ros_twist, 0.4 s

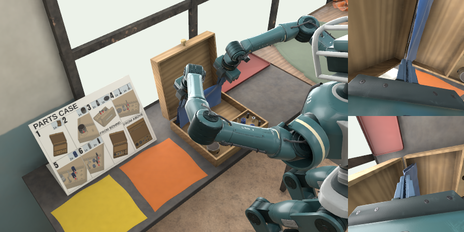R 528 64 937, 34 0 -94, -94 1 -34, 3. L 534 278 941, 34 -1 -94, -94 2 -34, 3. Base. Camera -287 971 1907, 57 -44 -69, -65 -76 -5

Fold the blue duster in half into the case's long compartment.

right_twist: {linear: {x: -0.013, y: 0.001, z: -0.032}, angular: {x: 0.00, y: -0.04, z: -0.01}}
right_gripper: {position: 0.006}
left_twist: {linear: {x: -0.012, y: -0.001, z: -0.034}, angular: {x: 0.00, y: -0.04, z: 0.00}}
left_gripper: {position: 0.006}
cmd_vel: {linear: {x: 0.000, y: 0.000}, angular: {z: 0.000}}
